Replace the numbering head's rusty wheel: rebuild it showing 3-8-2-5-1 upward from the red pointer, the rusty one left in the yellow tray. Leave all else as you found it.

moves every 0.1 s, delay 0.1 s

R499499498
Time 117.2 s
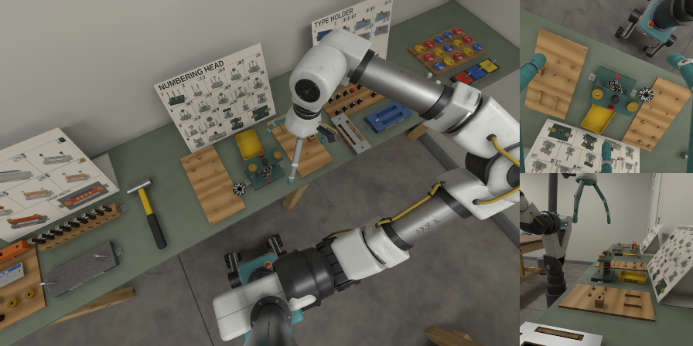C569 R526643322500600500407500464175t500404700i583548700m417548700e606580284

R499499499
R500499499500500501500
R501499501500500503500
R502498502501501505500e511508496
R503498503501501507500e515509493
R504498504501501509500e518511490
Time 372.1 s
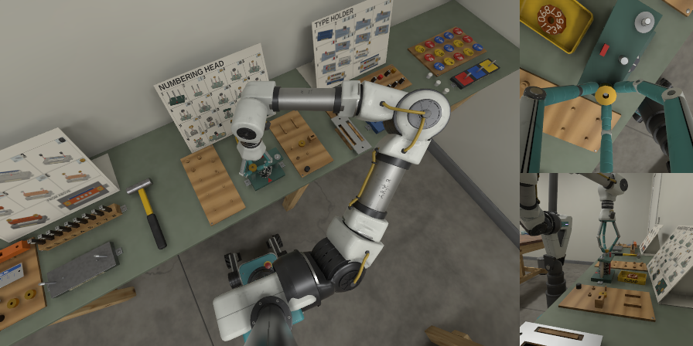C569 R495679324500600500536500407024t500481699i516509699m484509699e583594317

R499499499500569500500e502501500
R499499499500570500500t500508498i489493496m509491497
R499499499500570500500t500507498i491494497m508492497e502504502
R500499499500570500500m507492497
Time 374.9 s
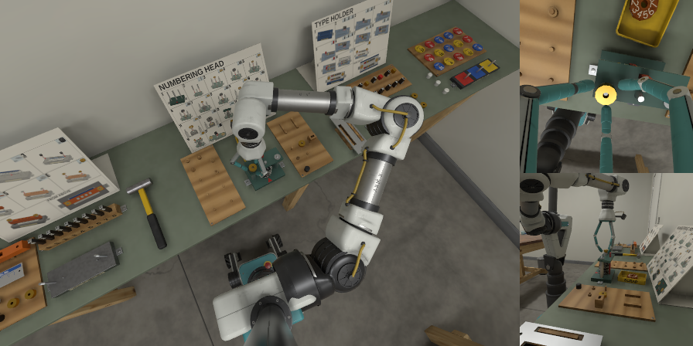C569 R495680324500600500593500537038t500475699i522513700m478513700e583612327

R499499499500428500500e502514505
R500499499500428500500
R500499498500428500500
R499499498500428500500e501515505
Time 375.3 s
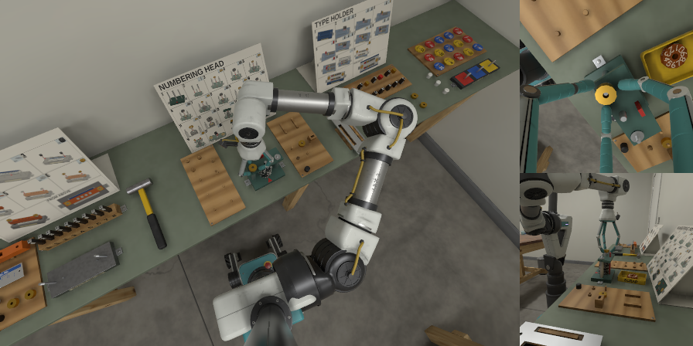C569 R495680324500600500545500589038t500475699i522513700m478513700e583616329

R499499499500428500500
R499499499500428500500e502512504
R499498499500428500500
R500499498500427500500
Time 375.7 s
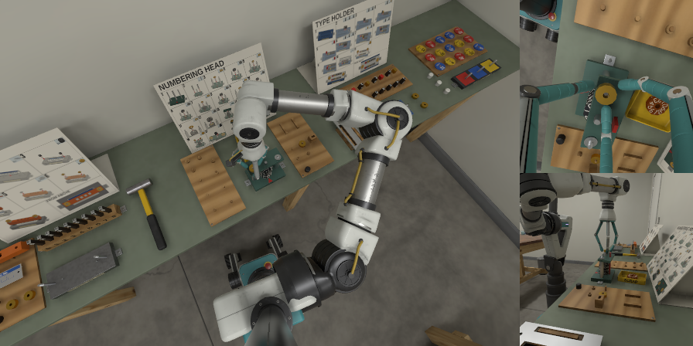C569 R495679323500600500465500594038t500475699i522513700m478513700e583620330

R499499498500427500500e500514504
R499500499500431500500t500502500i497498500m502499500
R499499499500450500500t500504500i495497500m504498500
R499499498500472500500t500504500i495497500m504498500
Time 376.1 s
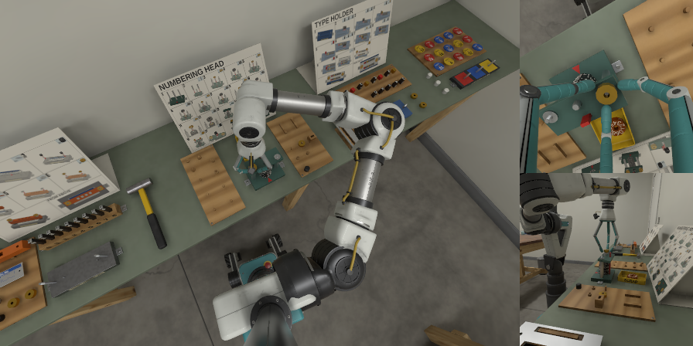C569 R495680324500600499408500539035t500476699i520512700m479512699e581624332

Rt500504500i495497500m504497500
Rt500504500i495497500m504497500
Rt500504500i499500499m504498500
Rt500502499i496498498m503499499
Rt500506498i490494496m508495497
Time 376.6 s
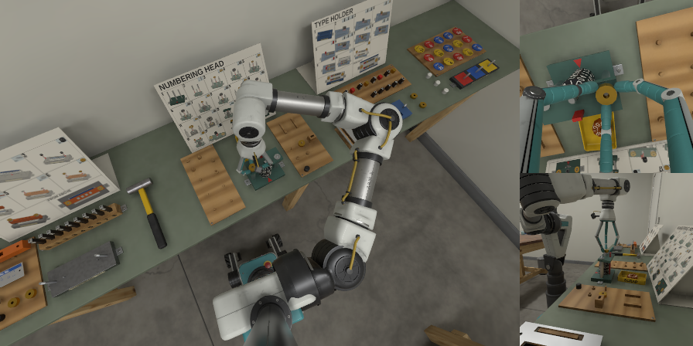C569 R495680324500600499403500524026t500480699i517510700m484509700e581626333

Rt500507497i488492496m510494496
R500499499500512500500t500507498i488493496
R500499499500534500500e505495497
R500499499500555500500i489495497
R500499498500567499500i488495496e506489495
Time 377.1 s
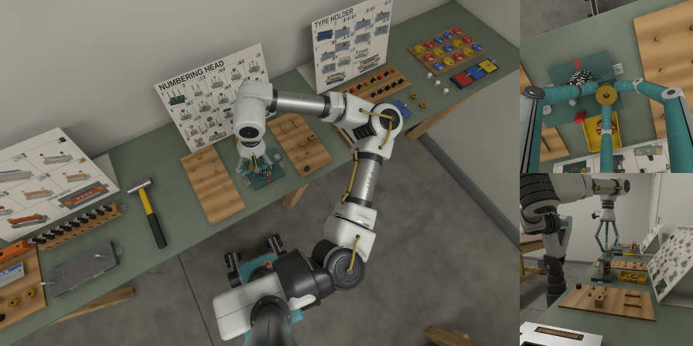C569 R495680324500600499407500536024t500481699i517508699m485509699e581625332

R500499498500571499500t500508498i486495496m510493496
R500498498500572500500t500506498i487495496m508493497
R499499499501572500500t500507498m509493496e506490495
R500499499501573500500t500506499m509493497
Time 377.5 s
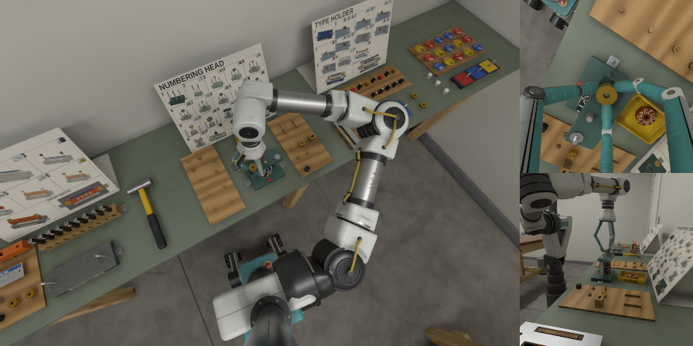C569 R495680324500600499469500595024t500481699i516509700m485509699e583620331

R500499499500573500500i488496497e504486493
R500499498500573500500t500507498i487496496
R500499498500572500500
R500499498500572500500e503489494
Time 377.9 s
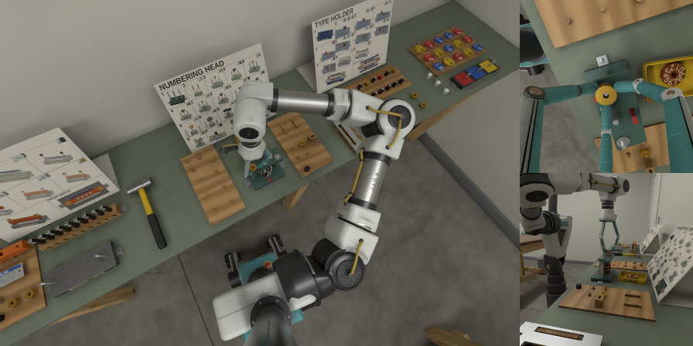C569 R495680324500600500540500592024t500481699i516509700m484509699e583617329

R500499498500572500500t500508498i486495496m510493496
R500499498500573500500t500507498i488496496m509494496e502487493
R499499498500573500500i487496496m510493496
R499499498500573500500t500508498i486495496m511492496e503487493
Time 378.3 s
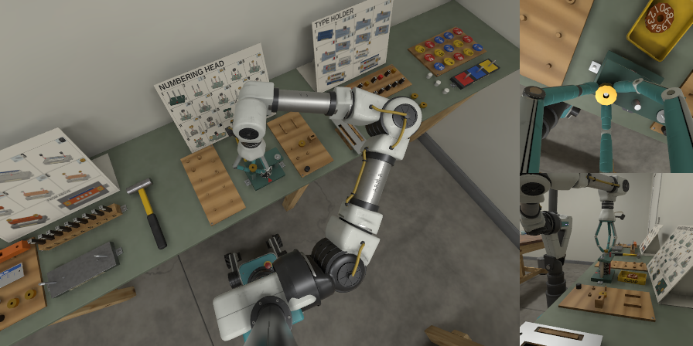C569 R495680324500600500595500532024t500481699i516509700m484509699e584612327

R499499498500572500500t500507498i488497497m509494497
R500499499500572500500e502486492
R499499499500572499500
R499499498500573500500e501484491
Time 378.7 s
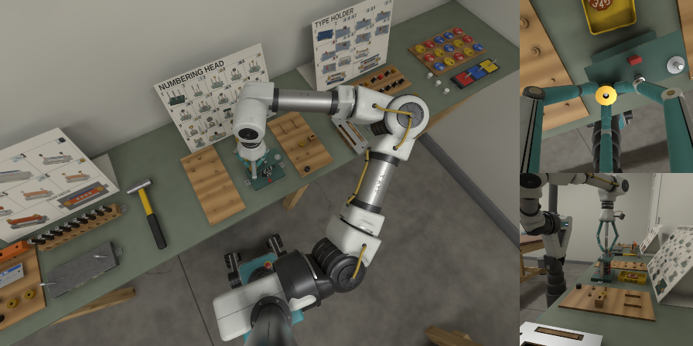C569 R495680323500600500582500443024t500481699i515509700m484509699e584606324

R499499498500573500500
R499499498500573500500
R499499499500572500500e499485491
R499499499500572500500
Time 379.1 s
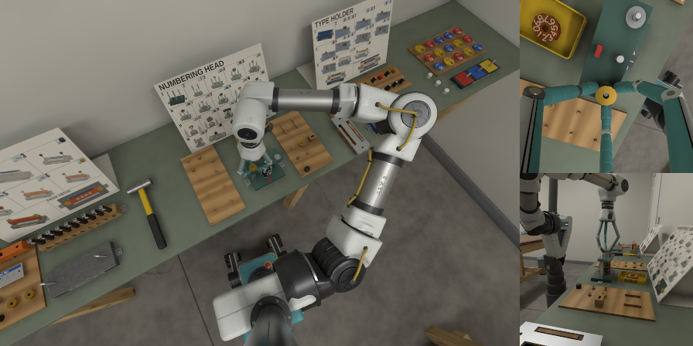C569 R495680323500600500513500401024t500481699i516509700m484509699e583601321

R499499499500572500500
R499499499500573500500e499482488
R499499499500573500500
R499499499500573499500
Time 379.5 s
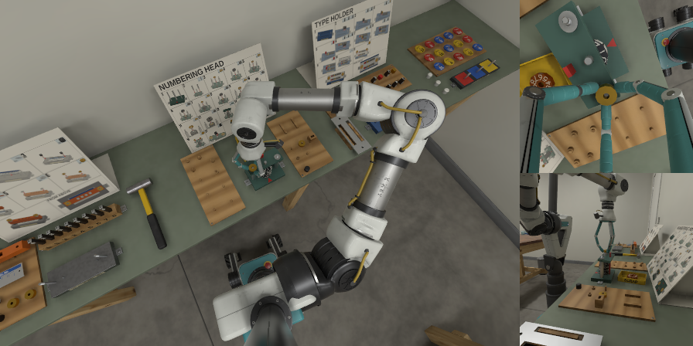C569 R495680324500600500445500417024t500481699i516509700m484509699e583596319

R499499499500560500500t500503499i494498498m505497498
R499499499500539500500t500501500i501500500m501500500
Rt500499500m499500500
Rt500499500i501501500m498500500
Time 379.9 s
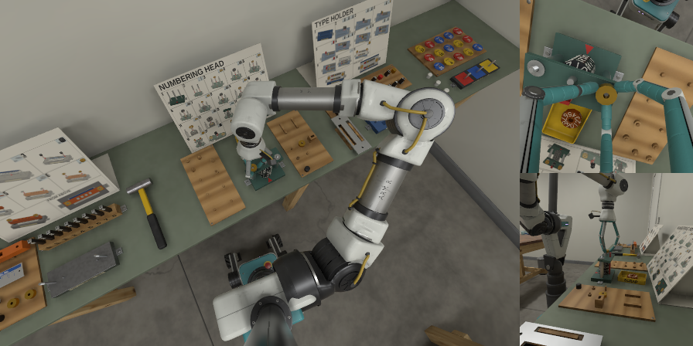C569 R495680324500600500404500472025t500481699i517509700m484510699e582591315

R500499499500488500500t500498500i501502500m498500500
R500499499500465500500t500497500i502502500m498501500e504510506
R500499499500444500500t500496500i504503500m496503500
R499499499500433500500
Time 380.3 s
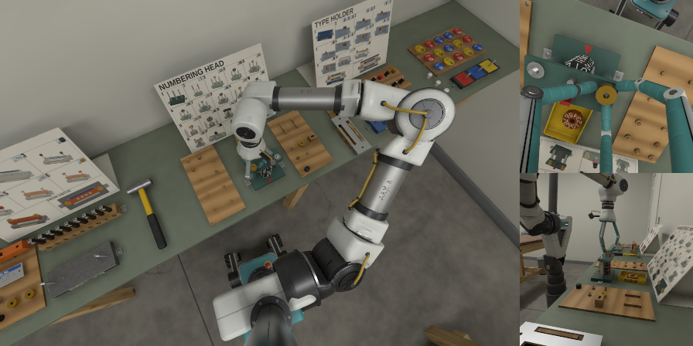C569 R495680324500600499410500457032t500477699i519511700m481511700e582593316

R499499498501429500500e504520512
R499499498501428500500
R500499498501428500500t500499500
R500499499500428500500e504519510
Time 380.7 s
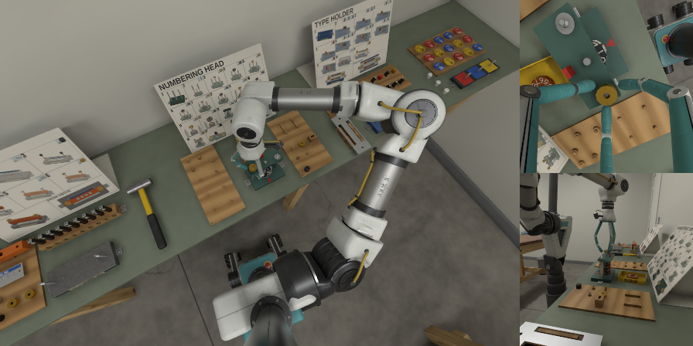C569 R495680324500600500468500405038t500475699i522513700m478513700e583599320

R500499499500428500500
R499499499500428500500
R499499498500428500500e504519509
R499499498500428500500
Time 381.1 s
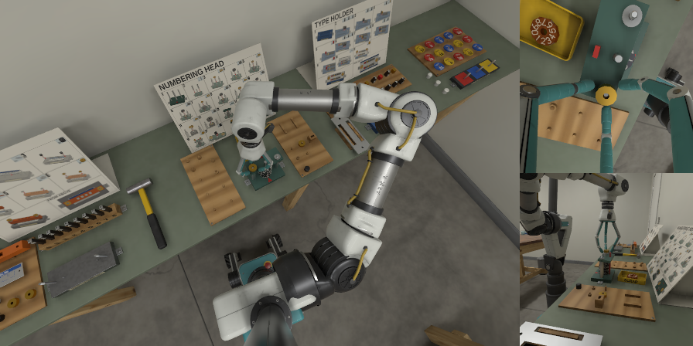C569 R495680324500600500548500412038t500474699i522513700m478513700e584605324

R499499499501428500500e502516507
R499499499501428500500
R500499498500428500500e502515506
R500499498500428500500
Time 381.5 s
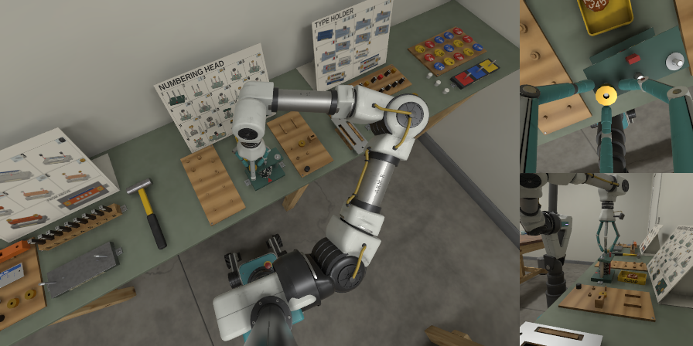C569 R495680324500600500594500466038t500474699i522513700m478513700e584608325

R500499499500427500500
R499499499500427500500e503516506
R499499499500428500500
R499499499500428500500
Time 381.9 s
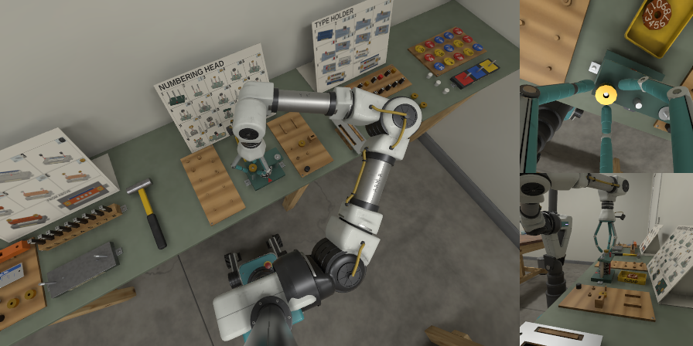C569 R495680323500600500583500556038t500474699i522513700m478513700e583614328

R499498498500428500500e502514505
R500499498500428500500
R500499499500428500500
R499499499500428500500e500512504
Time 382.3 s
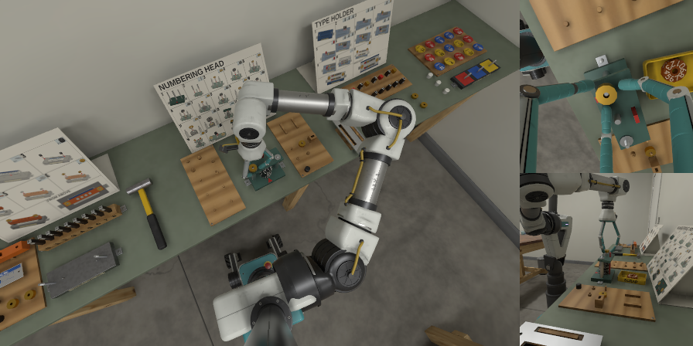C569 R495679323500600500516500599038t500474699i522513700m478513700e583619330

R499499499500428500500
R499499498500427500500
R499499498500427500500e499512504
R499499499500428500500
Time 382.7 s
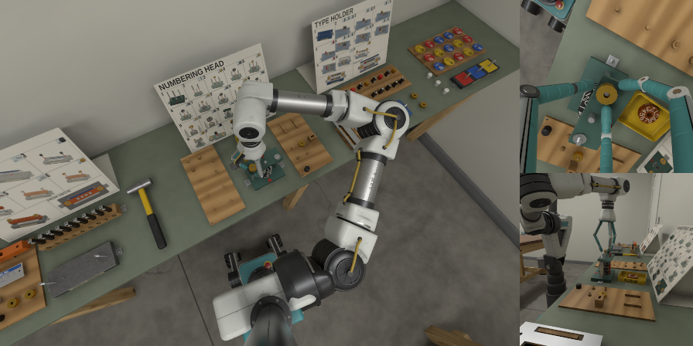C569 R495680324500600499446500584038t500474699i522513700m478513700e582622331

R499499499500440500500t500504500i495497499m504497500
R499499498500461500500
Rt500504501i495497500m504497500
Rt500504500i496498500m504498500
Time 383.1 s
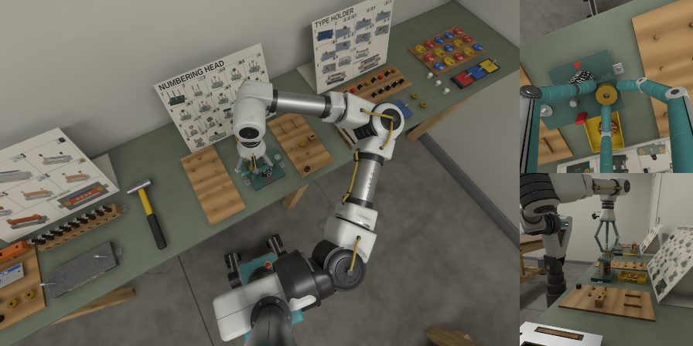C569 R495680323500600499404500527030t500478699i518511699m482510699e581625332

Rt500505500i496497500m505498500
Rt500501500i500499500m501500500
Rt500504499i494497498m506497498
Rt500508497i489494496m511494496
Rt500511496i485491494m515492494
hold
hold
R499498498
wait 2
R499498498501523500500
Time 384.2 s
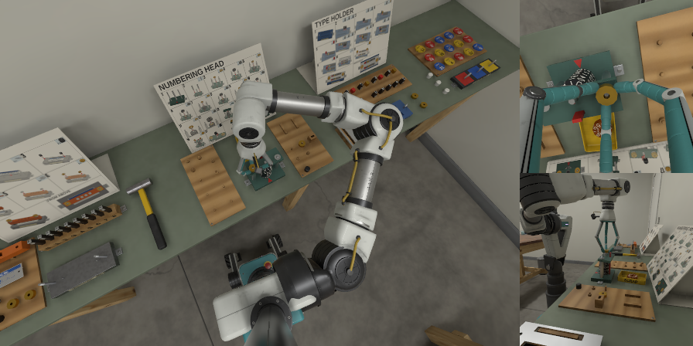C569 R495680323500600499403500525024t500482699i516509699m484509699e581625332

R499498498501546500500e506492496
R499498498500564500500
R499498498500570500500
R499498498500572500500e507490495
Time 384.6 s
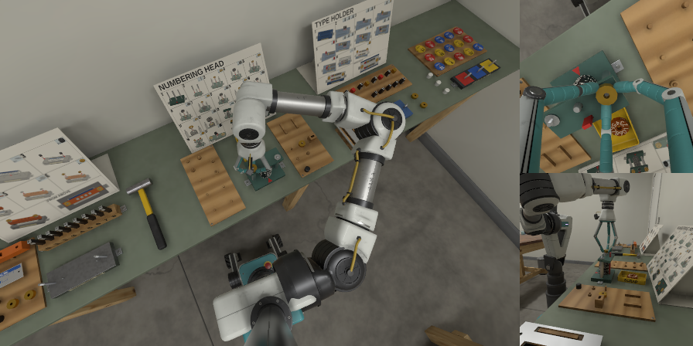C569 R495680323500600500426500568024t500482699i516509699m484509699e582622331

R499498498500572500500
R499498498500572500500e506489494
R499498498500572500500
R499498499500573500500i485493495e506489494
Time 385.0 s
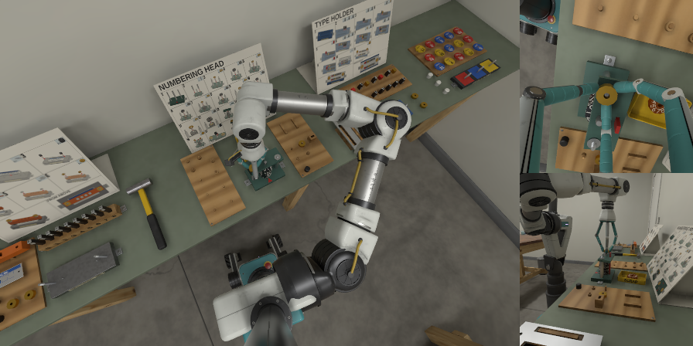C569 R495680323500600500489500599024t500482699i516509699m484509699e582619330

R499498499500573500500
R499498499501573500500e506486493
R499499498500572500500
R499498498500572500500
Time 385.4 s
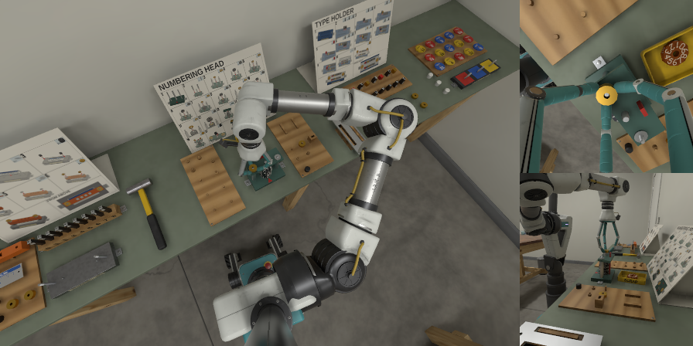C569 R495680323499600500566501575024t500482699i516509699m484509699e583615328

R499498499500572500500e504489494
R500498499500573500500t500507498i487494496m511493496
R500498498500573499500t500506499i489495497m509495497e504485492
R500498498500573500500m510495497
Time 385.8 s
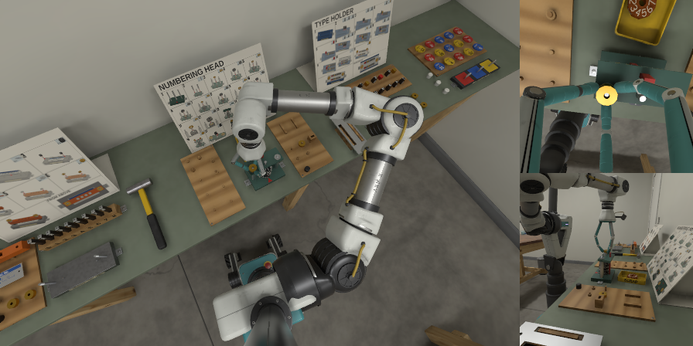C569 R495680323500600500600500502024t500482699i516509699m484509699e583611326

R500498498500572500500
R499499498500572500500t500507498e502486492
R499499498500572499500
R499499499500573499500t500508498i488495496
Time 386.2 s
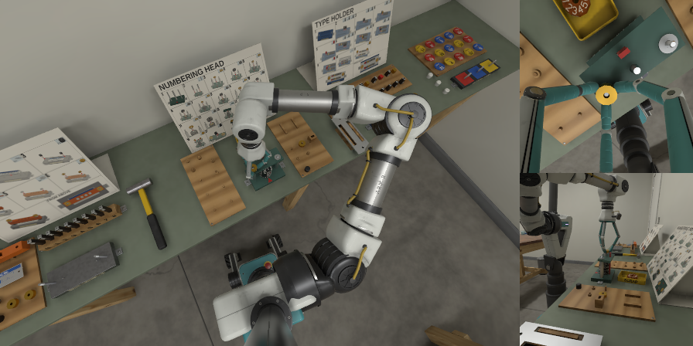C569 R495680323500600500561500421024t500481699i516509700m484509699e583604323

R500499498500573500500i487495495m510495496e501484490
R500499498500573500500t500507498i488496496m509495497
R500498498500572500500
R499498498500572500500t500508498m511495497e500483489
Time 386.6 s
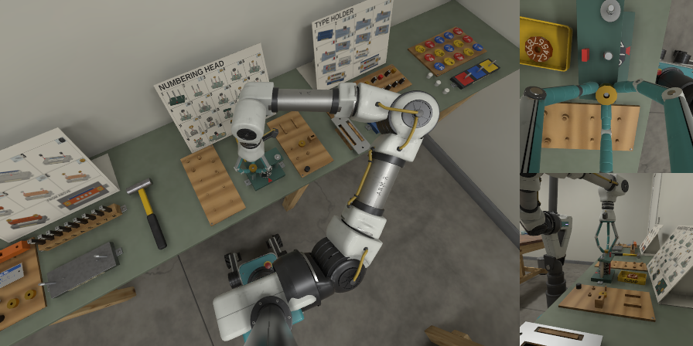C569 R495680323500600500493500400024t500481699i515509699m484509699e583600321

R499498498500572500500t500509497i487495496m512495496
R499498498500573500500t500510497i486493495m514494495
R499499498500569500500t500508498i489495497m510495497e498483488
R499498498500550500500t500502499i497498499m504498499
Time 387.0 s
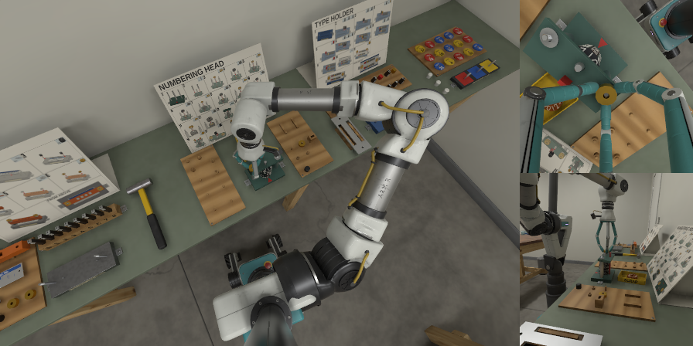C569 R495680323500600500416500446024t500481699i515509699m484509699e582592316

R499498498500528500500t500499500i501500500m499500500
Rt500499500i501501500m499501500
R500499499500499500500t500499500i502502500m499501500
R499499499500477500500t500498500i502502500m499501500
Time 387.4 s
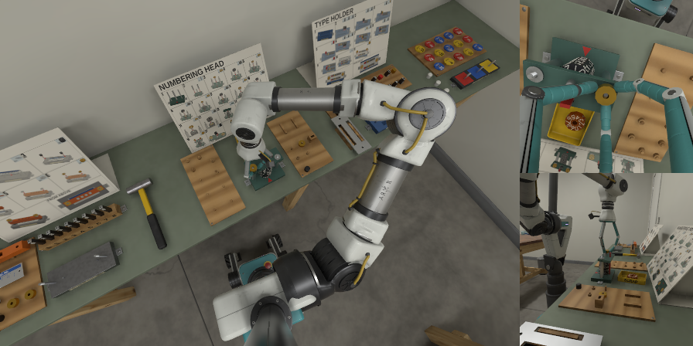C569 R495680323500600500403500477027t500479699i517509699m482510700e582590315

R499499499500454500500t500495500i504503500m496502500
R499499499500437500500t500496500i504502500e505519512
R500499499500431500500m498502500
R500499498501429500500
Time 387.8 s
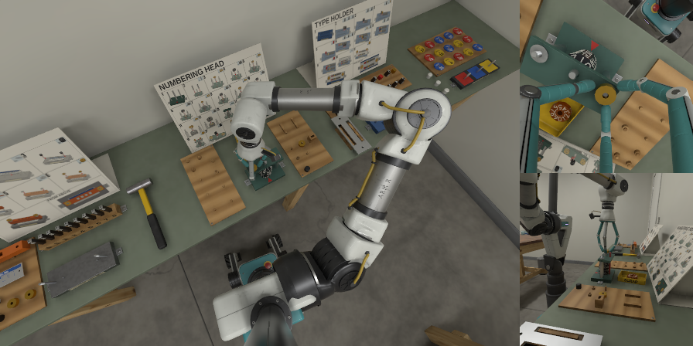C569 R495680323500600499419500441036t500475699i521513700m478512700e582594317

R499499498501428500500
R500499499500428500500e504519510
R499499499500428500500
R499499499500428500500
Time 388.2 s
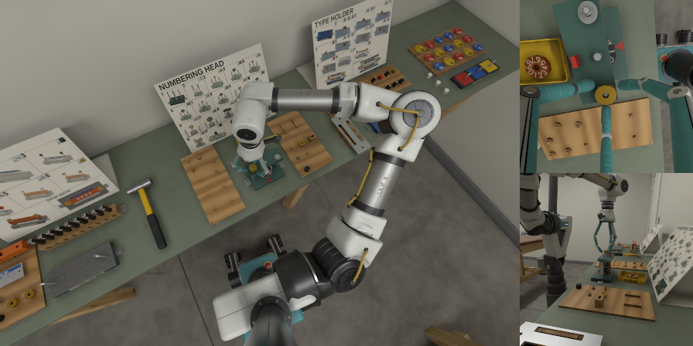C569 R495680323500600500498500400038t500474699i522513700m478513700e583601322

R499499498500427500500e503518509
R500499499500428500500
R500499499500428500500
R500499499500428500500e502516507
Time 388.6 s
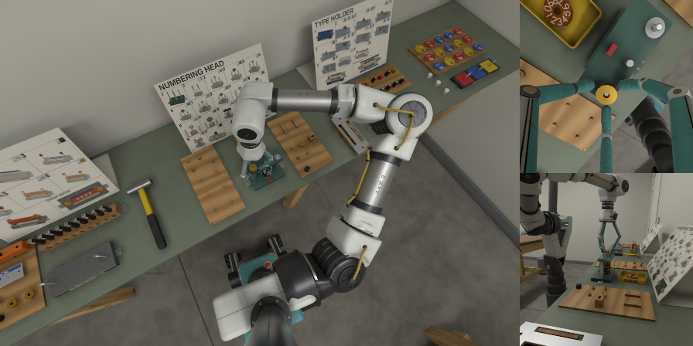C569 R495680323500600500573500431038t500474699i522513700m478513700e583607325

R499499498500428500500
R499499498501428500500
R499499498500428500500e502515506
R499499499500427500500
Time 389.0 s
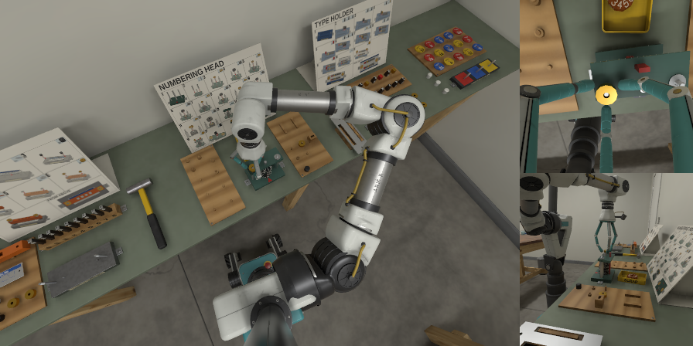C569 R495680324500600500600500496038t500474699i522513700m478513700e583611327

R499499499500427500500
R500499499500427500500e502515505
R500499499500428500500
R500499499500428500500
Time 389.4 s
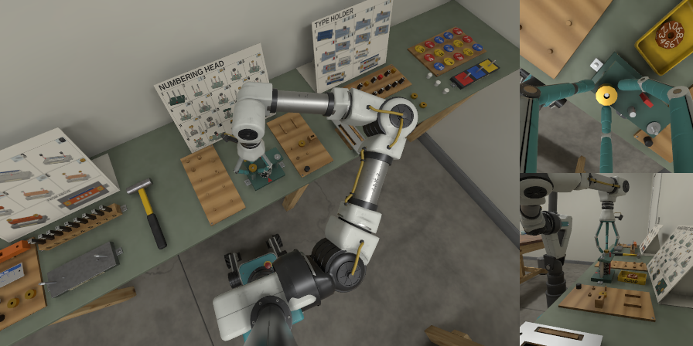C569 R495680324500600500570500571038t500474699i522513700m478513700e583615329

R499499498500428500500e502515505
R499499499500428500500
R499499498500428500500e501513504
R499499498500428500500
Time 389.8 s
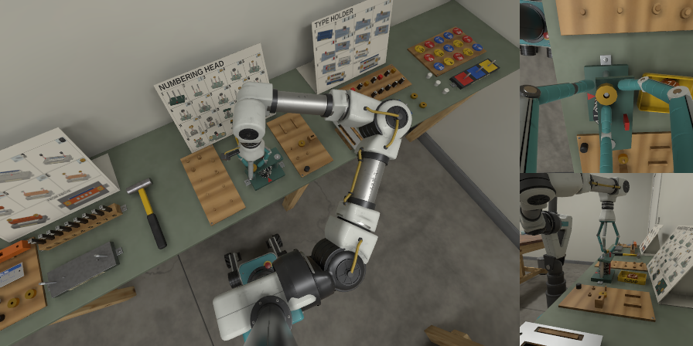C569 R495680324500600500495500600038t500474699i522513700m478513700e582620330

R499499499500428500500e499513504
R499499499500428500500
R499499498500431500500t500503500i498498500m503498500e500511503
R500499498500450500500t500505500i496497500m505497500
